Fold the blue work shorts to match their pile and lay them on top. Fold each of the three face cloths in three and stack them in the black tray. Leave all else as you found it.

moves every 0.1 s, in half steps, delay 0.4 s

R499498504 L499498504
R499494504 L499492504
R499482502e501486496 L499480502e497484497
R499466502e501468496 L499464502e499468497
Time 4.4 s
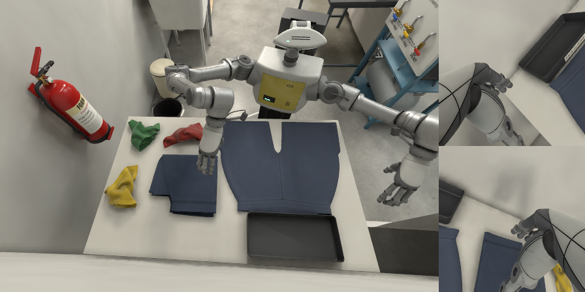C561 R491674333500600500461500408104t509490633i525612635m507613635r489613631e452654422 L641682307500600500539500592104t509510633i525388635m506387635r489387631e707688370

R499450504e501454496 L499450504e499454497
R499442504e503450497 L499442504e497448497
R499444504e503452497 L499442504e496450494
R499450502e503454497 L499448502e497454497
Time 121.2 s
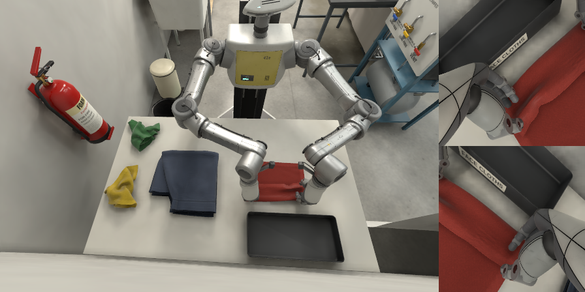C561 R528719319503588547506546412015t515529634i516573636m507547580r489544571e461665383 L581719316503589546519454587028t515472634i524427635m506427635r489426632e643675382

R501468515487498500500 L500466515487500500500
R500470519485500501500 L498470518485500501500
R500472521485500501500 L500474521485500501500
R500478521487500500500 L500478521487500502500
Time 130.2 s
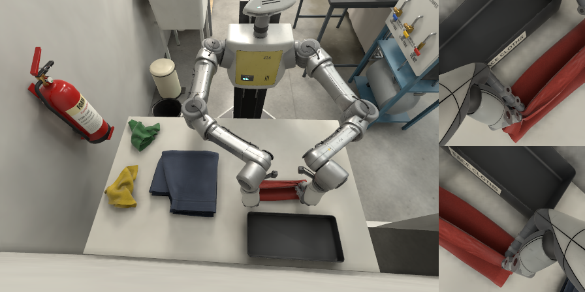C561 R528718315503583556503556417000t516538635i518556636m507548568r489546560e472664381 L580718316503583556517445582000t517460635i529449635m507446635r489449631e638673379

Rt499495500i499507500m500500502 L497494501t499506500i499493500m500496500r500495499
R499494502i500501500m500500502 L497494501t500501500
L500494500i500501500
R499494497498500499500 L499494497498500499500e489494494
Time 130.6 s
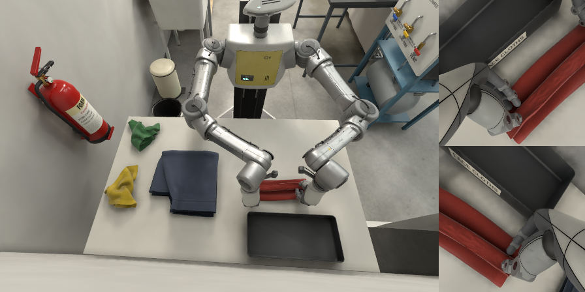C561 R528717315503583556503556417013t515530634i517571636m507547577r489544569e472663381 L580717316503583556517445582025t515470634i525430635m507428635r488430632e637672379

R498494493494500500500i500499500 L499494491494500500500e494494498
R498490487489500501500 L498490487489500501500
R497486484485500501500e500492500 L497486482485500501500
R498482487481500500500e489488501 L497482484481500500500
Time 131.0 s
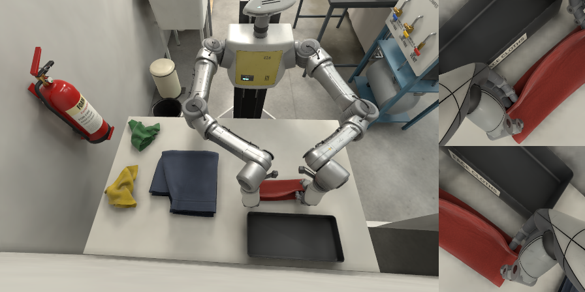C561 R528716314503583556503556417017t515527634i516575635m507547580r489544571e472663381 L580716316503583556517445582030t515473634i525426635m507426635r488426631e637672379

R497480491479500502500 L498480487479500502500
R499476497477500501500 L498476493477500501500
R498470499477500501500 L499472497477500501500
R499470502475500500500 L500470500477500501500
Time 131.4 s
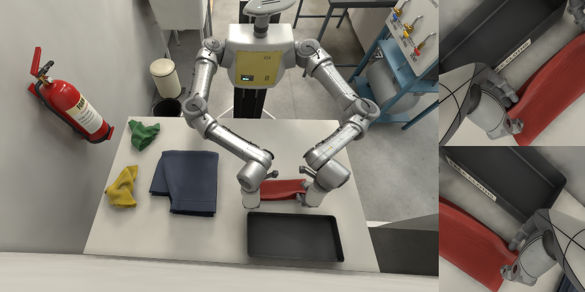C561 R528715311503587549503549413017t515527634i517574635m507547580r489544571e471661381 L580715312503587549518452586030t515472634i525426635m507426635r488426631e638670379

R499470504477500501500 L499470502476500503500
R499472504481500500500 L499472502480500502500
R499476504485500500500 L497476503485500501500
R499486504489500501500 L497484501491500501500
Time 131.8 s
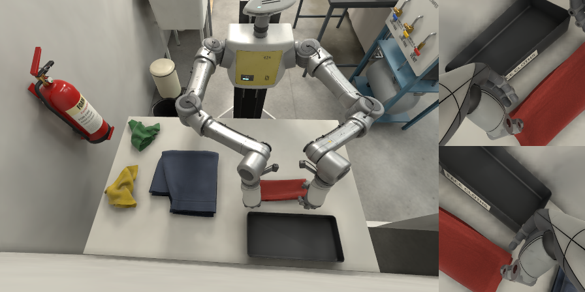C561 R528710309502594534503534406017t515527634i517574635m507547580r489544571e464659382 L580710309502594534518466592030t515472634i525426635m507426635r488426631e643670381

R499496504496500501500
hold
hold
R503500516494498500500t500499500i500501500 L500502515492498499500t500501500i500499500m500499500r500498500
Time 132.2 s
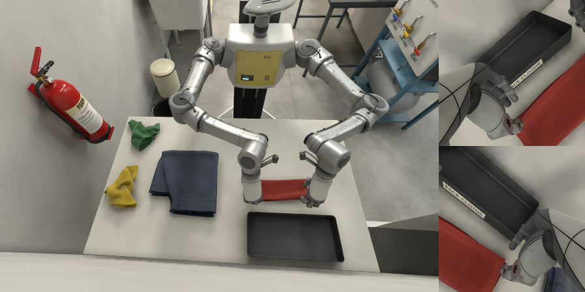C561 R528705309501598521503521402017t515527634i517574635m507547580r489544571e459657384 L580705309501598521518479596030t515472634i525426635m507426635r488426631e647669383

R507502530485496500500t499495500i499504500 L499504529483498501500t499505500i500495500m500495500r500495500
R511506544475494500500 L500506546477498501500
R515510551471494499500i500503500e458518514 L498508552472496502500
R516518554471494499500t500499500e462524513 L498518552470496503500
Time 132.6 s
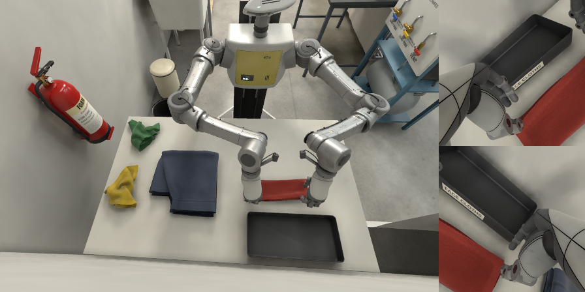C561 R528705309501598520503520402017t515527634i517574635m507547580r489544571e458658384 L580705309501598520518480596030t515472634i525426635m507426635r488426631e648670384

R514524549473494500500e469528511 L497524547472498504500
R511528539475494498500 L499528537476498503500e528536526
R504532528480496498500 L498530527482498503500e520534521
R502536520484498499500 L498536518485500501500e512534516
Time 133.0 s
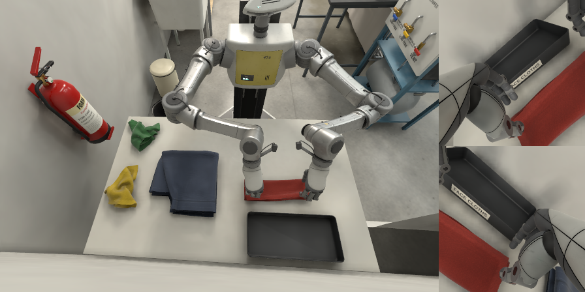C561 R530707317501600502506502400024t514523634i516578635m507547580r489544571e449661387 L580707317500600503516498599040t514477634i525421635m507421635r488421631e658675391

R501542515488500498500 L500542515487500502500
R501538511 L499540510
R498532506496500499500 L500534506497500501500
R497526501 L499524502
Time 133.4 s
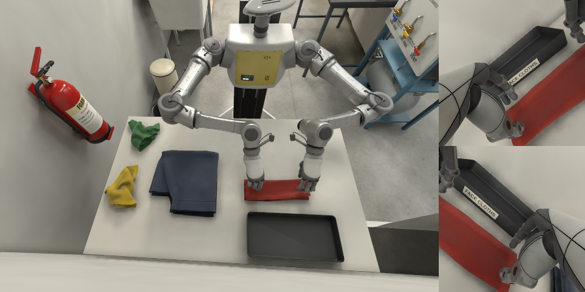C561 R532713323501599486510486402024t514523634i516579636m507547580r489544571e445668389 L579713323498599486514514598040t514477634i525421635m507421635r488421631e663682396

R497522501 L499520502
R497516501 L498514499
R498510499 L498512499
R500504500 L498506499
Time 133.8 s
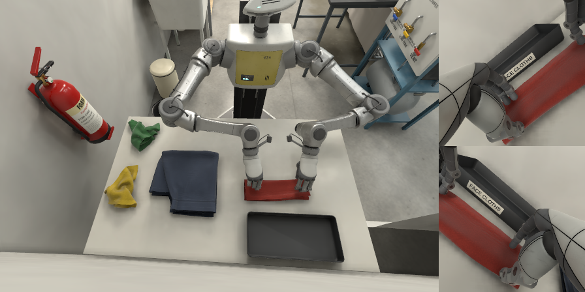C561 R533721324502598481510481402024t514523634i516579636m507547580r489544571e444674389 L579721324497598481514519597040t514477634i525421635m507421635r488421631e664688398

R500502500 L500502500
hold
hold
hold
